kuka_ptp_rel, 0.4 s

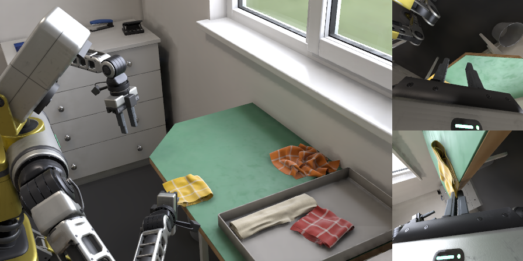R joints 21 58 -56 127 -146 18 105, 392 -67 9, 54 76 -37, -21 -30 -93, 4. L joints 123 64 -114 125 105 -79 2, 362 222 133, 7 -12 -99, 82 57 -1, 41. Torso joints 300. Base. Camera 24 -1078 875, 35 79 -50, 90 -43 -5

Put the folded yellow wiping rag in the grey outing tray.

R: PTP_REL {A1 0.82, A2 0.26, A3 0.12, A4 0.76, A5 0.75, A6 1.17, A7 0.11}
R: GRIP(2.6)
